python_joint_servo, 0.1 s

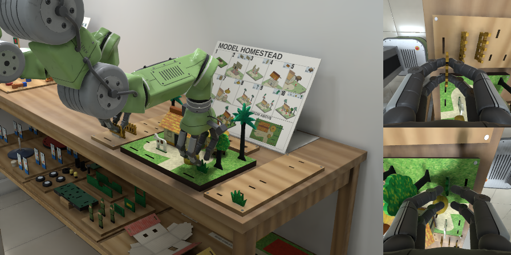R joints -8 -21 41 73 39 -99 -143, 457 -106 51, 16 18 -97, -99 -1 -16, 13, tips 19 -14 146, 18 15 147, -18 14 146, -18 -14 146. L joints 3 -21 34 83 143 113 -40, 420 216 54, 7 0 -100, 100 0 7, 0, tips 18 7 145, 18 -8 146, -18 -8 146, -18 7 146. Torso joints 844. Base. Camera -289 -874 535, 64 68 -35, 73 -69 0
right.servo_j([-0.138, -0.359, 0.710, 1.268, 0.685, -1.724, -2.504])
right.gripper.move(0.013)
right.move_thumb(0.019, -0.014, 0.146)
right.move_index(0.018, 0.015, 0.147)
right.move_middle(-0.018, 0.014, 0.146)
right.move_ring(-0.018, -0.014, 0.146)
left.servo_j([0.056, -0.361, 0.595, 1.449, 2.500, 1.974, -0.705])
left.gripper.move(0.000)
left.move_thumb(0.018, 0.007, 0.145)
left.move_index(0.018, -0.008, 0.146)
left.move_middle(-0.018, -0.008, 0.146)
left.move_ring(-0.018, 0.007, 0.146)
torso.move(0.844)
base.move(0.000, 0.000, 0.000)

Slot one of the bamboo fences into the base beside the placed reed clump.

right.servo_j([-0.081, -0.387, 0.744, 1.291, 0.712, -1.802, -2.519])
right.move_thumb(0.019, -0.015, 0.146)
right.move_index(0.018, 0.014, 0.147)
right.move_ring(-0.018, -0.014, 0.147)
left.servo_j([-0.100, -0.341, 0.607, 1.453, 2.464, 2.027, -0.579])
left.move_thumb(0.019, -0.017, 0.131)
left.move_index(0.018, 0.027, 0.122)
left.move_middle(-0.018, 0.027, 0.122)
left.move_ring(-0.018, -0.028, 0.122)
